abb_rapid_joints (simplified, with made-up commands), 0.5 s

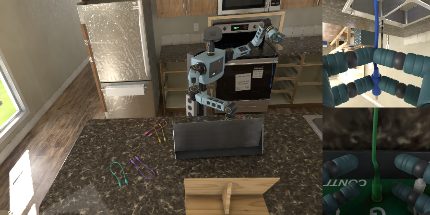R joints 72 53 -69 61 -104 88 137, 562 -443 62, 3 -2 -100, 66 75 0, 36, tips 19 -26 110, 19 26 110, -19 26 110, -19 -26 110. L joints 83 73 -24 105 88 -95 -75, 476 362 486, 79 -20 -58, 25 97 0, 0, tips 19 4 107, 19 -7 110, -19 -10 107, -19 10 107. Torso joints 765. Base. Camera 1238 -1581 1146, -65 53 -54, 67 74 -8
T_ROB_R: MoveAbsJ [71.8,53.5,-69.3,60.9,-103.5,88.3,136.7], v10, fine, tool0;
T_ROB_R: g_MoveTo 35.6;
T_ROB_R: Set_thumb [18.6,-25.6,109.8];
T_ROB_R: Set_index [18.6,26.2,110.4];
T_ROB_R: Set_middle [-18.6,25.8,110.0];
T_ROB_R: Set_ring [-18.6,-26.1,110.4];
T_ROB_L: MoveAbsJ [83.0,72.5,-23.8,105.3,87.8,-95.4,-75.3], v10, fine, tool0;
T_ROB_L: g_MoveTo 0.0;
T_ROB_L: Set_thumb [18.6,3.7,106.9];
T_ROB_L: Set_index [18.6,-6.6,109.9];
T_ROB_L: Set_middle [-18.6,-9.5,107.2];
T_ROB_L: Set_ring [-18.6,10.2,106.8];
Set_torso [765.3];
Set_base [0.0,0.0,0.0];

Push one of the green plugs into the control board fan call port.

T_ROB_R: MoveAbsJ [71.9,61.5,-67.7,77.0,-101.2,92.9,144.5], v150, fine, tool0;
T_ROB_R: g_MoveTo 35.5;
T_ROB_R: Set_thumb [18.6,-26.4,109.9];
T_ROB_R: Set_index [18.6,27.4,110.1];
T_ROB_R: Set_middle [-18.6,26.2,110.1];
T_ROB_R: Set_ring [-18.6,-26.1,110.5];
T_ROB_L: MoveAbsJ [83.0,72.6,-23.8,105.4,87.8,-95.5,-75.2], v10, fine, tool0;
T_ROB_L: Set_thumb [18.5,-6.9,96.6];
T_ROB_L: Set_index [18.6,13.0,88.6];
T_ROB_L: Set_middle [-18.6,8.4,90.6];
T_ROB_L: Set_ring [-18.6,-7.6,91.5];
Set_base [-0.1,0.1,0.0];
